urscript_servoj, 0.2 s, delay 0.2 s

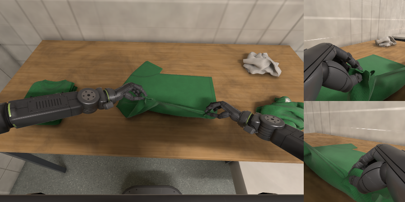R joints -3 70 -31 106 158 -20 -62, 431 -237 863, 8 74 -67, 92 19 33, 0, tips 10 40 101, 15 51 105, 3 51 106, -11 45 102, -23 46 92. L joints 61 53 -93 110 145 1 -35, 474 37 919, -5 -76 -65, -86 36 -35, 0, tips 14 -39 102, 21 -51 106, 3 -52 106, -11 -44 103, -24 -46 92. Torso joints 736. Base. Head 0 55. Camera 125 -1 1395, 57 0 -82, 0 -100 0
servoj([-0.0450, 1.2191, -0.5443, 1.8490, 2.7622, -0.3411, -1.0908]) # right
rq_move(255) # right
set_thumb([0.010, 0.040, 0.101]) # right
set_index([0.015, 0.051, 0.105]) # right
set_middle([0.003, 0.051, 0.106]) # right
set_ring([-0.011, 0.045, 0.102]) # right
set_little([-0.023, 0.046, 0.092]) # right
servoj([1.0721, 0.9329, -1.6304, 1.9203, 2.5296, 0.0245, -0.6193]) # left
rq_move(255) # left
set_thumb([0.014, -0.039, 0.102]) # left
set_index([0.021, -0.051, 0.106]) # left
set_middle([0.003, -0.052, 0.106]) # left
set_ring([-0.011, -0.044, 0.103]) # left
set_little([-0.024, -0.046, 0.092]) # left
set_torso([0.736])
set_base([0.000, 0.000, 0.0000])
set_head([-0.0007, 0.9604])

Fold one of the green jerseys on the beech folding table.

servoj([-0.1888, 1.2003, -0.4262, 1.8889, 2.7743, -0.2855, -0.8796]) # right
rq_move(253) # right
set_thumb([0.017, 0.061, 0.089]) # right
set_index([0.016, 0.033, 0.098]) # right
set_middle([0.004, 0.040, 0.101]) # right
servoj([1.1808, 0.9698, -1.7860, 2.0188, 2.5326, 0.1688, -0.3287]) # left
set_thumb([0.016, -0.061, 0.089]) # left
set_index([0.017, -0.033, 0.098]) # left
set_middle([0.004, -0.041, 0.101]) # left
set_torso([0.737])
set_base([0.000, 0.000, 0.0002])
